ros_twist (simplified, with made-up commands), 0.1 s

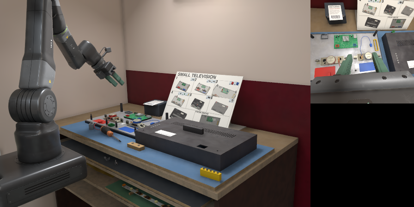R 556 171 253, 63 -20 -75, -6 -98 20, 50. Base. Camera -338 -994 482, 68 69 -23, 71 -71 -4

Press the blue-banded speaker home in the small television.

twist: {linear: {x: 0.071, y: -0.104, z: -0.111}, angular: {x: 0.17, y: -0.45, z: -0.08}}
gripper: {position: 0.050}
cmd_vel: {linear: {x: 0.000, y: 0.000}, angular: {z: 0.00}}
